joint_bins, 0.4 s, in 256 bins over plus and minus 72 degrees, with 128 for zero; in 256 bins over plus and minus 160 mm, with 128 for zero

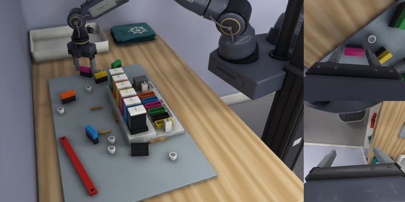R joints -57 19 -6 91 -10 86 53, 308 26 382, 0 0 -100, 0 100 0, 110. L joints 35 58 -46 51 30 64 61, 401 679 42, 0 0 -100, -78 -62 0, 68. Torso joints 562. Base. Camera -651 952 644, 70 -40 -59, -50 -87 0

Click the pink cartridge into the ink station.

128 128 128 128 128 128 128 255 128 128 128 128 128 128 128 90 128 128 128 128
